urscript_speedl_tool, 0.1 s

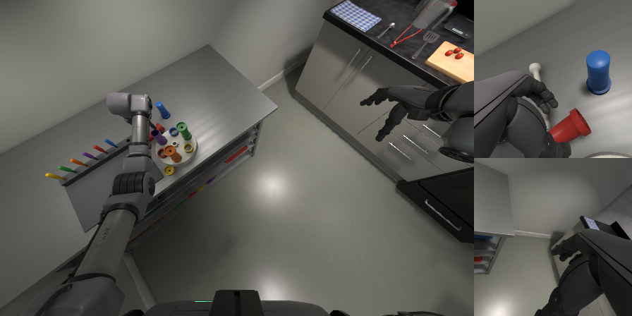R 387 388 269, 0 100 0, 0 0 100, 96, tips 15 -12 123, 26 105 124, 5 106 125, -16 106 122, -40 102 103. L -424 681 439, 29 95 -10, 76 -29 -59, 54, tips 15 -12 124, 24 -81 125, 5 -81 125, -11 -40 66, -27 -38 60. Base. Head 0 69. Camera 1614, 0 93 36, 100 0 0

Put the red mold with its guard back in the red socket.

speedl(in_tool([0.000, 0.000, 0.000, 0.00, 0.00, 0.00]), a=5) # right
rq_move(0) # right
set_thumb([0.000, 0.000, 0.000]) # right
set_index([0.000, 0.000, 0.000]) # right
set_middle([0.000, 0.000, 0.000]) # right
set_ring([0.000, 0.000, 0.000]) # right
set_little([0.000, 0.000, 0.000]) # right
speedl(in_tool([0.000, -0.005, 0.042, 0.00, 0.00, 0.00]), a=5) # left
rq_move(111) # left
set_thumb([0.000, 0.000, 0.000]) # left
set_index([0.000, 0.000, 0.000]) # left
set_middle([0.000, 0.000, 0.000]) # left
set_ring([0.000, 0.000, 0.000]) # left
set_little([0.000, 0.000, 0.000]) # left
set_base([0.000, 0.000, 0.00])
set_head([0.00, 0.00])
